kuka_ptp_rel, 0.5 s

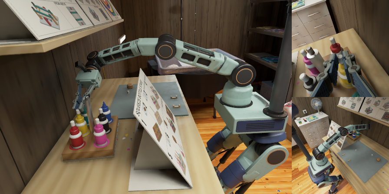R joints -1 62 -19 44 78 88 -104, 736 170 1007, 11 87 -48, 99 -13 -1, 13. Torso joints 277. Base. Camera 429 877 1342, 4 -92 -40, -100 -2 -7

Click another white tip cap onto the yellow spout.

PTP_REL {A1 0.06, A2 2.04, A3 0.53, A4 0.10, A5 -0.33, A6 -1.15, A7 -1.45}
GRIP(3.6)
